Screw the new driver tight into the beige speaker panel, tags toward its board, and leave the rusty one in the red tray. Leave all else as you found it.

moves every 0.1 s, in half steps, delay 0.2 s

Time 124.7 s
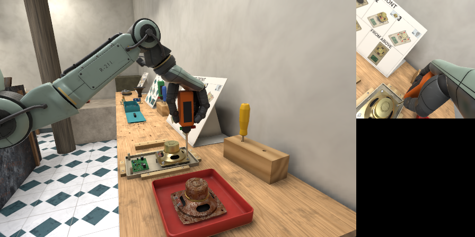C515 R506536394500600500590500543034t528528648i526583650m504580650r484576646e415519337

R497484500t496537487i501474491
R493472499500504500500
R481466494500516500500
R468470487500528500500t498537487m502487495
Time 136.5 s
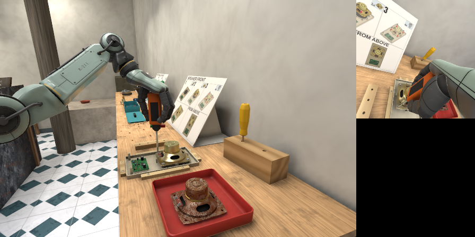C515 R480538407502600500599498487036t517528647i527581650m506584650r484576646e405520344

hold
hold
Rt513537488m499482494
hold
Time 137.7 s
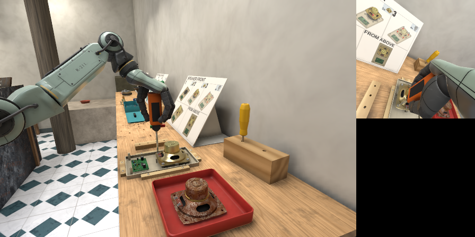C515 R480538407501600500600499507036t517527648i527580650m506584650r484576646e404521340

R496492502501466499500
R497490503501470499500t507538487i499476492
R497488500500474500500t503538487m501488496
R499488499501484501500
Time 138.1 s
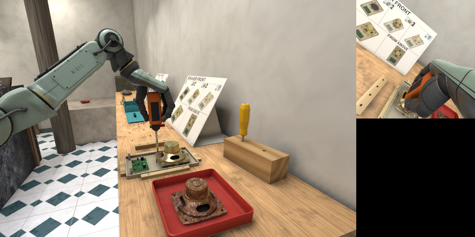C515 R479538407501600500594499533035t527527648i526582650m504581650r484576646e402522336

R499494499501494501500t499538487m501490496
Rt498538487i501475492
R500500500
Rt497538487
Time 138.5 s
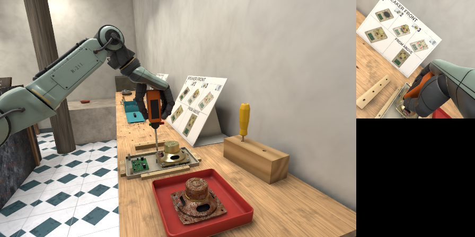C515 R479536407501600500590499543034t528528648i525582650m504580650r484576646e403522335

hold
R499494499t497538487
R500484500
R507472501500506500500t498538487
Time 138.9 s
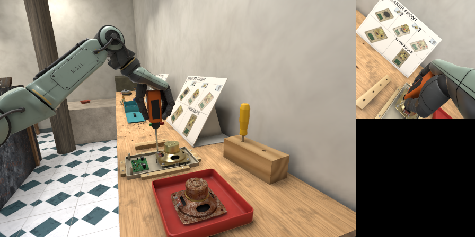C515 R479536407501600500590499543035t524528648i526582650m504581650r484576646e402522335

R522466506500518500500
R536470511500528500500
R543480515499534499500t499537487m502486495
R547486516499536499500
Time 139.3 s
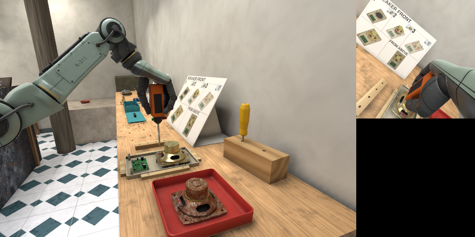C515 R482531408501600500594499534035t522528648i526582650m504582650r484576646e405521339

R547492516500538500500
R546498515500538500500
R544508514499536499500
R539516511499530499500
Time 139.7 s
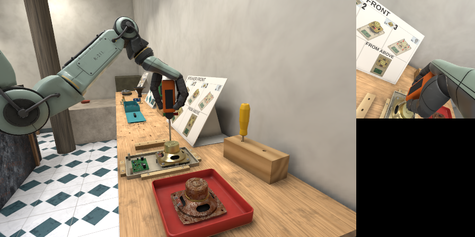C515 R494529412500600500600500503036t520528648i526582650m506583651r484576646e415516351

R524524506500520500500
R511524502501510499500
R503512500
hold
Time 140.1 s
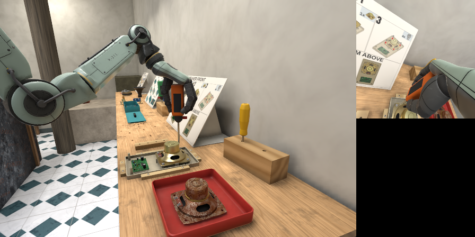C515 R500534414500600500599500486036t520528648i526582650m506583651r484576646e419514355

Rt500537487i501476492
hold
R500500500
R499506499
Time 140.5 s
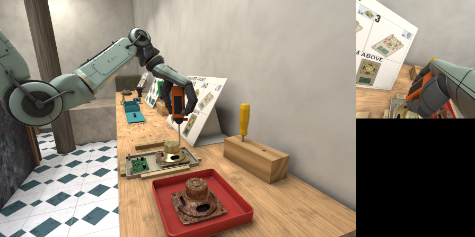C515 R500534414501600500599499486036t519528648i527582650m506584651r484576646e418514355

R500514497503500500500
R500518497
R499518499
R497522500
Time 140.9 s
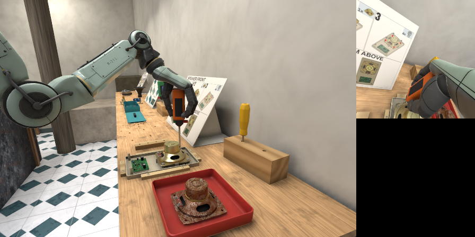C515 R500537414501600501599499486036t517528648i528581650m506584651r484576646e417515353

R500528500
Rt507537487
R499526499
hold
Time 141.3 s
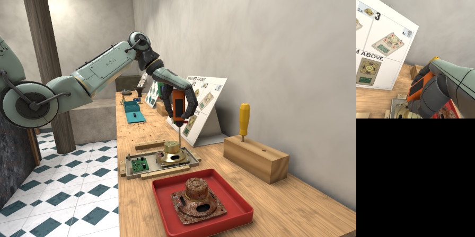C515 R500537414502600502599498486036t516528648i528581650m506584651r484576646e417515353

hold
hold
hold
hold
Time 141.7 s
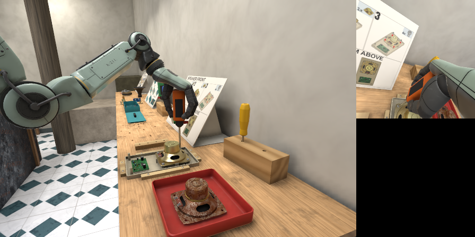C515 R500537414502600501599498486036t517528648i528581650m506584650r484576646e417515353

hold
hold
hold
hold
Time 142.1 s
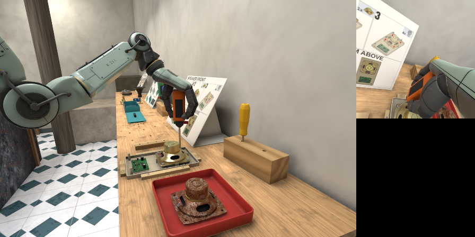C515 R500537414502600501599498486036t517528648i528581650m506584650r484576646e417515353

hold
hold
hold
hold
